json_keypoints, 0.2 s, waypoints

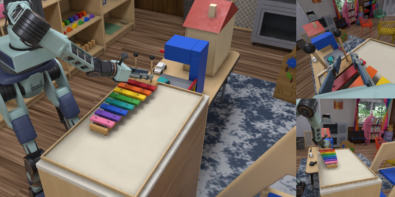R 401 360 94, 23 88 -42, 97 -25 1, 38. Camera 1306 -585 888, -56 59 -58, 73 69 0
{"arm": {"points": [373.2, 254.5, 144.2, 372.6, 367.2, 93.7, 428.8, 352.9, 94.4]}}

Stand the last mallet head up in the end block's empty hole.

{"arm": {"points": [366.7, 229.9, 149.2, 365.3, 342.7, 98.7, 423.1, 328.0, 99.4]}}
